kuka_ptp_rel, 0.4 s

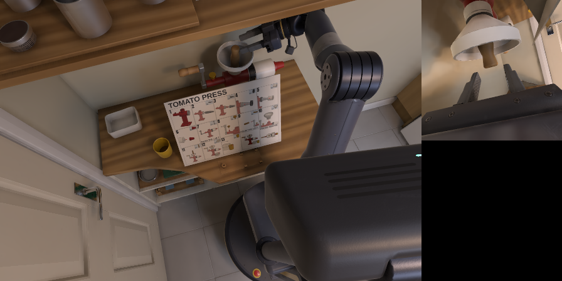R joints 17 34 72 66 85 -106, 584 53 334, 23 88 -42, -97 25 -2, 46. Torso joints 570. Base. Camera -21 281 974, 41 -4 -91, -25 -97 -7

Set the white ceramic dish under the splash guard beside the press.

PTP_REL {A1 0.56, A2 -0.19, A3 -0.55, A4 -0.17, A5 0.80, A6 0.45}
